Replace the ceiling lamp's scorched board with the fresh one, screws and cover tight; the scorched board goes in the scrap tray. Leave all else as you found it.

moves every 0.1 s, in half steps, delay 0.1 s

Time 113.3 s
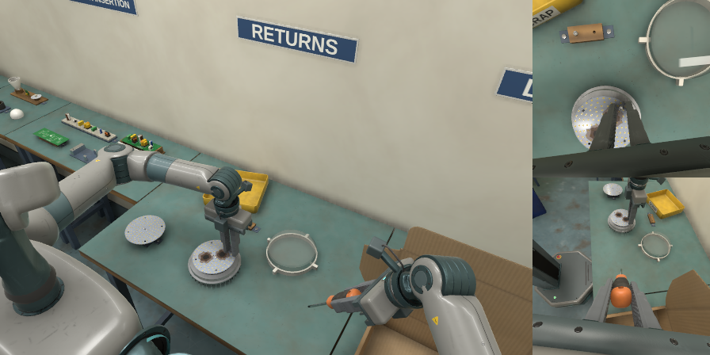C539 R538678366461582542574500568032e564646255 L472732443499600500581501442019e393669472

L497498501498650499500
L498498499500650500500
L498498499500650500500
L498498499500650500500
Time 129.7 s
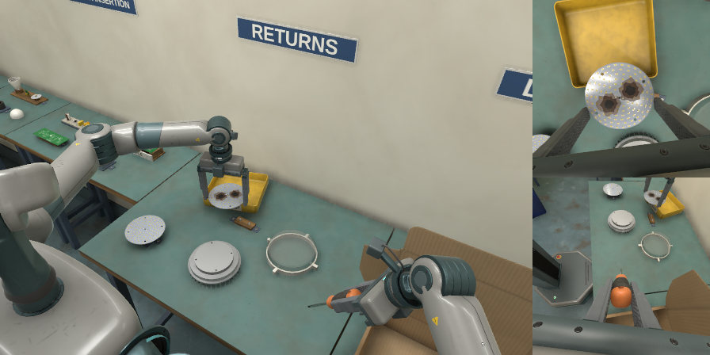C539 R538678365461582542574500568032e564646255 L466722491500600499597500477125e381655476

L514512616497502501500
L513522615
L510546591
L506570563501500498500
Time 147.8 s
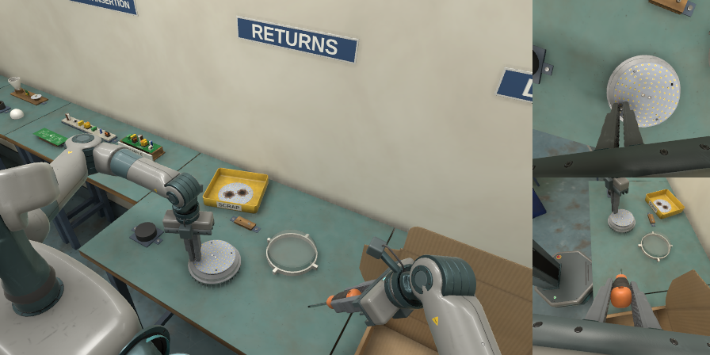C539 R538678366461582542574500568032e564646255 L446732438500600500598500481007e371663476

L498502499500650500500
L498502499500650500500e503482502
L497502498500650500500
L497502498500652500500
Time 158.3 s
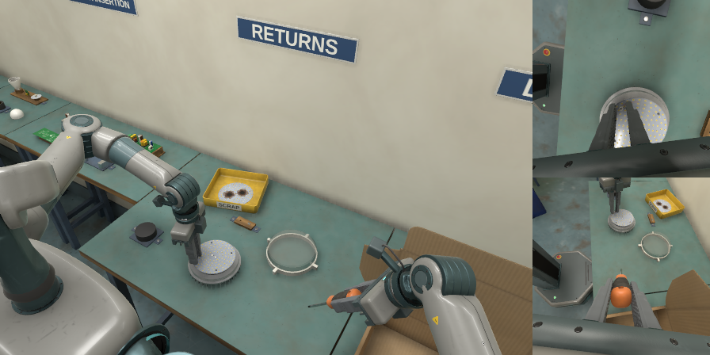C539 R538678366461582542574500568032e564645255 L446732437500600500523500597019e373649477

L498500499500376500500
L498498499500360500500e500514500
L498498499500352500500
L497500501500350500500e495512501
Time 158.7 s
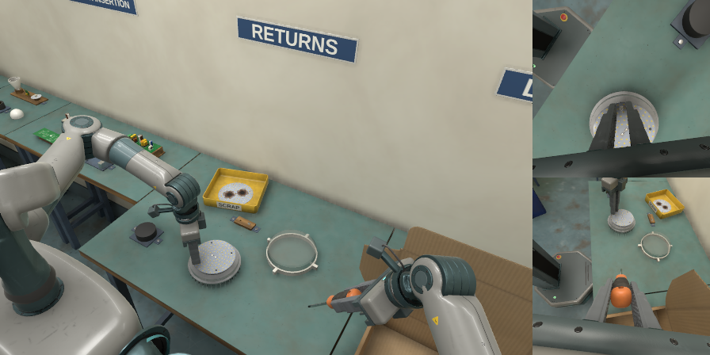C539 R538678366461582542574500568032e564646255 L446732437500600500465500594019e373650477

L498500499500350500500
L498498499500350500500
L497498498500350500500e498516499
L497498498501350498500
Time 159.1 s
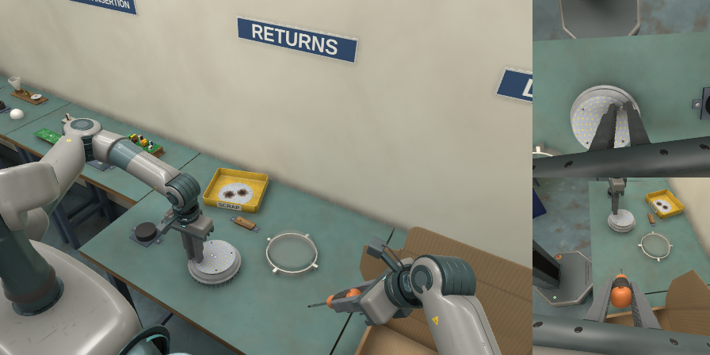C539 R538678366461582542574500568032e564646255 L446732437500600500406500535019e372652477

L497498501501350498500e496512500
L498500499501350498500
L497500501500350500500
L498500499498350499500e498514499
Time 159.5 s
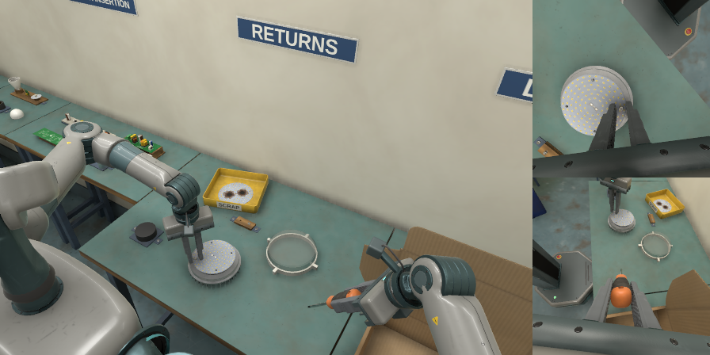C539 R538678366461582542574500568032e564645255 L446732437500600500412500452019e372655477

L498498499498350499500
L498498499500350500500
L497498501500350500500
L497498501500350500500
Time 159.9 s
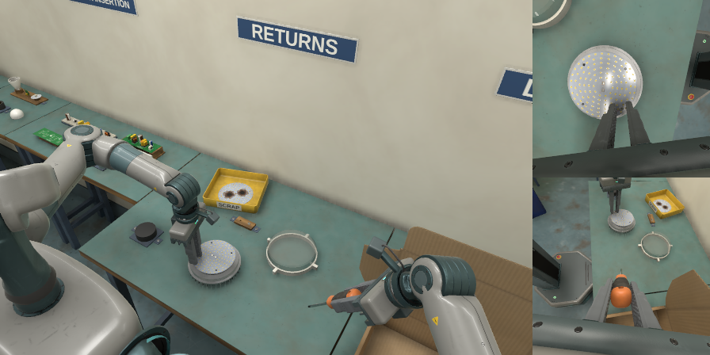C539 R538678366461582542574500568032e564646255 L446732437500600500479500402019e371657477

L496500500500350500500e499514497
L497498498500350500500
L498498499500350500500
L498500499500350500500
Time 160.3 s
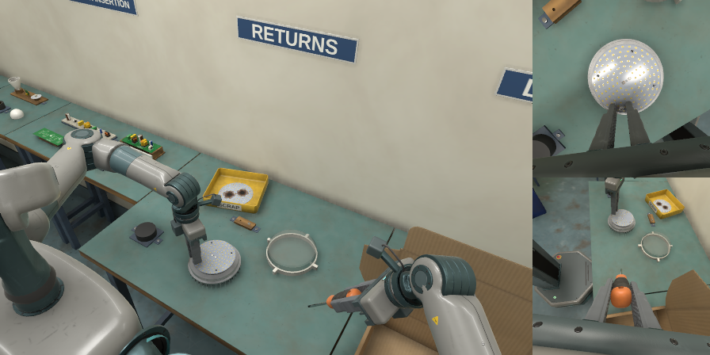C539 R538678366461582542574500568032e564646255 L446732437500600499561500421019e371660477

L497500501502350501500
L498498499500350500500e502520497
L497498498500350500500
L498498499500352500481e501512498
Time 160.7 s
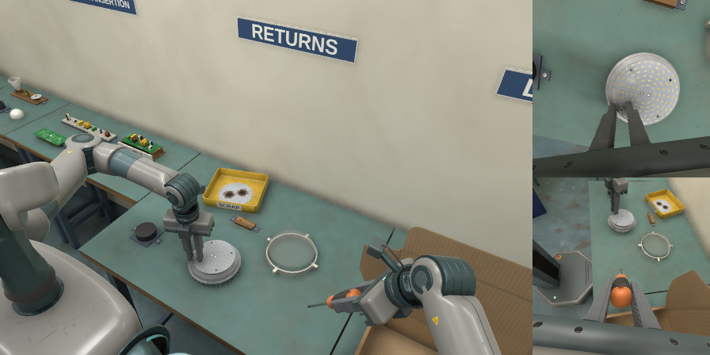C539 R538678366461582542574500568032e564646255 L446732437500600500600500494019e371664476

L498500499500388500500
L497500501500434500500
hold
L497500501500494500500
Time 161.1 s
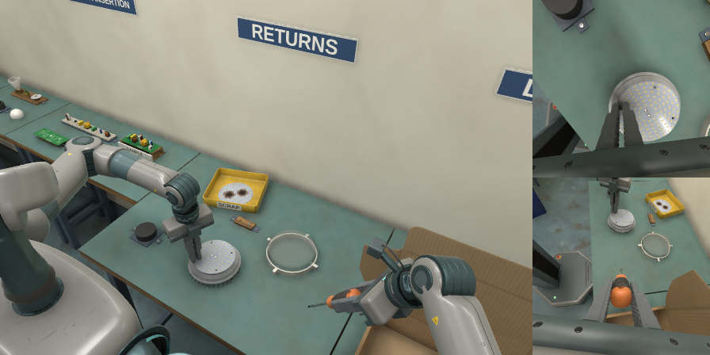C539 R538678366461582542574500568032e564646255 L446732437500600500581500558008e370665476

L497500501500520500500
L497500501500548500500
L497500501500586500500
L497500501500616500500
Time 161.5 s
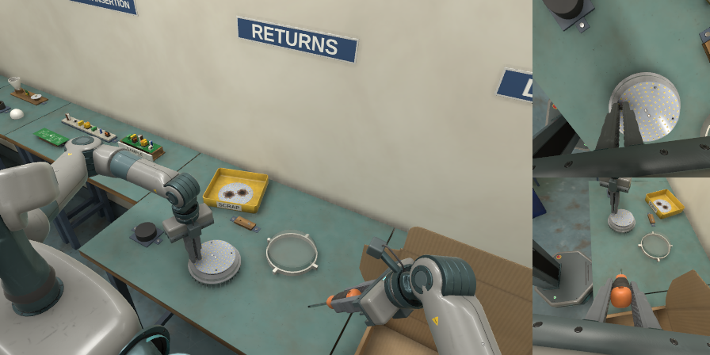C539 R538678366461582542574500568032e564646255 L446732437500600500585500553008e370665476

L497500501501636498500e504484500
L498500499501644498500
L498500499501648498500
L498500499501648498500e506482501
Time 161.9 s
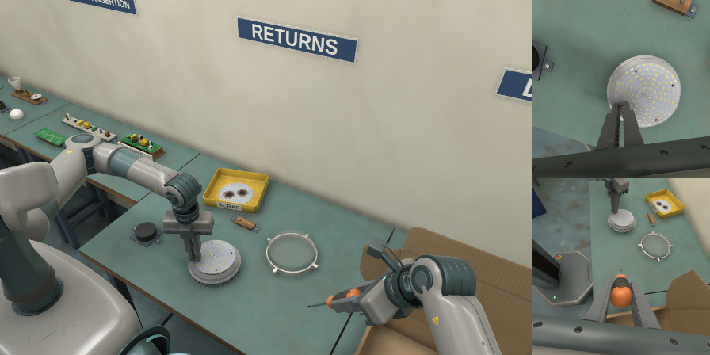C539 R538678366461582542574500568032e564645255 L446732437500600499599500485008e370663476

L497500501501650498500
L497500501500650500500
L497500501500650500500e503482502
L497500501501648498500
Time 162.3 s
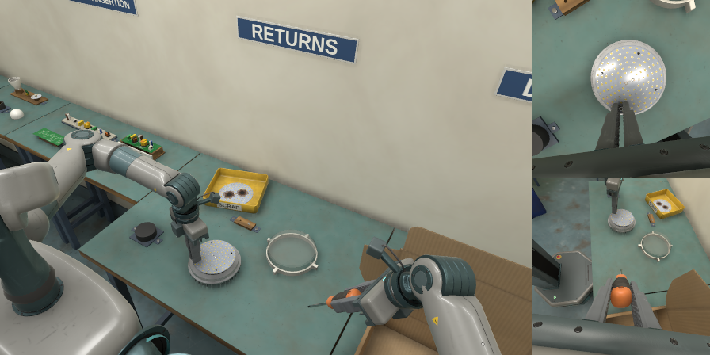C539 R538678366461582542574500568032e564646255 L446732437500600500553500415008e371660476

L498500499501648498500
L498500499501648498500e503480502
L498500499500650500500
L498500499500650500500
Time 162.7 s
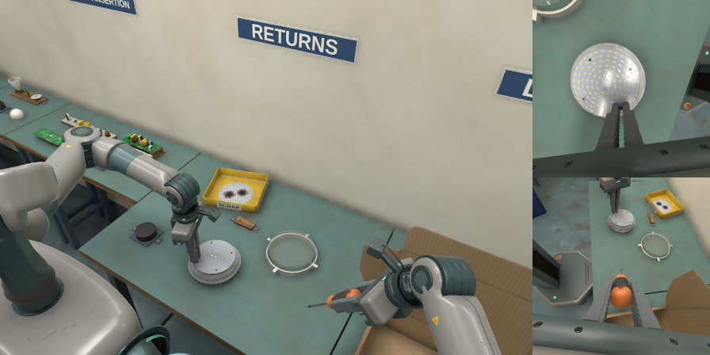C539 R538678366461582542574500568032e564646255 L446732437500600500471500404008e371657477

L498500499500650500500
L498500499500648500500e504486500
L498500499500648500500
L498500499500648500500
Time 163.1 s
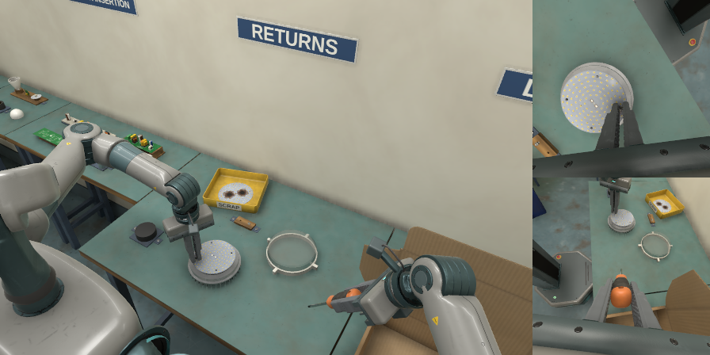C539 R538678366461582542574500568032e564646255 L446732437500600500409500459008e372655477

L498500499501650498500
L498500499501650498500e502486501
L498500499500650500500
L497500501500648500500
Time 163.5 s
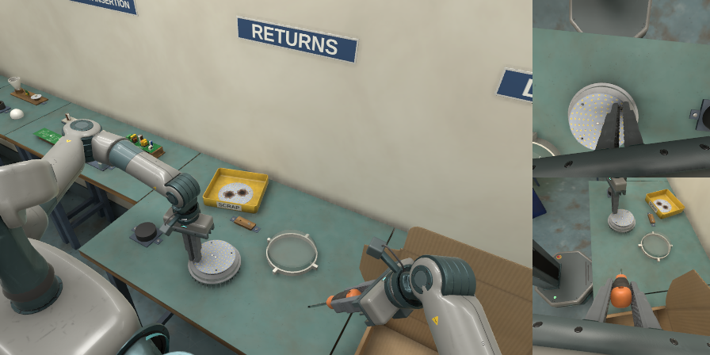C539 R538678366461582542574500568032e564645255 L446732437500600500409500542008e372652477

L498500499500648500500e507484499
L498500499500648500500
L498500499500632500500
L498500499501610498500
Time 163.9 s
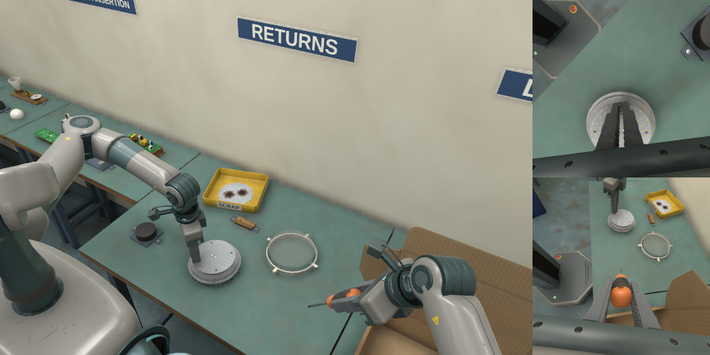C539 R538678366461582542574500568032e564645255 L446732437500600500472500596008e373650477

L498500499501572498500
L498500499501538498500
hold
L498500499500504500500
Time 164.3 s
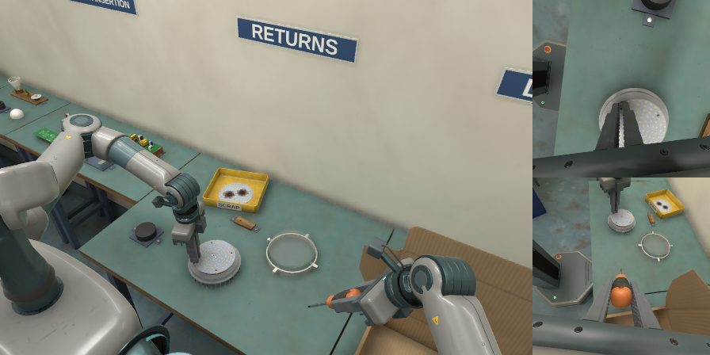C539 R538678366461582542574500568032e564645255 L446732437500600500521500598008e373649477

hold
hold
hold
L498500499500500500511
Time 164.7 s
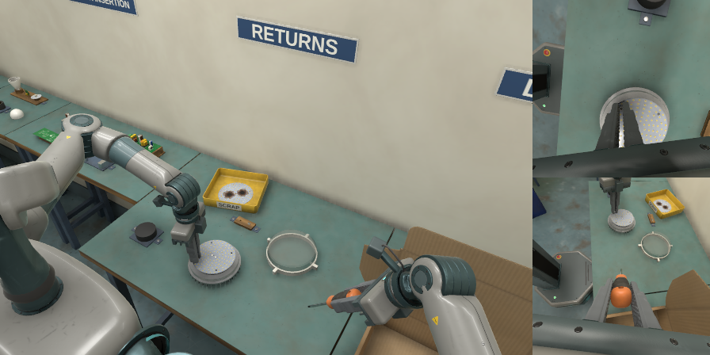C539 R538678366461582542574500568032e564645255 L446732437500600500523500597008e373649477

hold
hold
hold
L496498500500480500500
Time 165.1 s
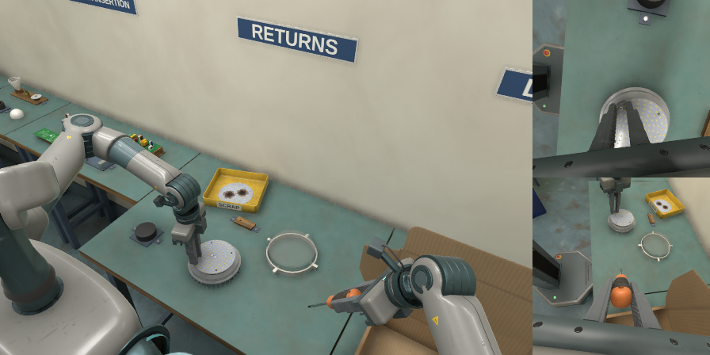C539 R538678366461582542574500568032e564645255 L446732437500600500523500597019e373649477

L496496500500436500500e496498502
L496496500500394500500
L498496499501366498500
L498498499501354498500
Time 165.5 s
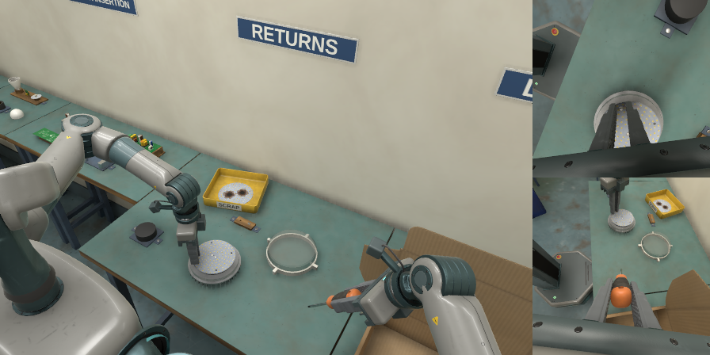C539 R538678366461582542574500568032e564646255 L446732437500600500485500599019e373649477

L498500499500350500500e497514501
L497500501498350499500
L498498499500350500500
L498498499500350500500
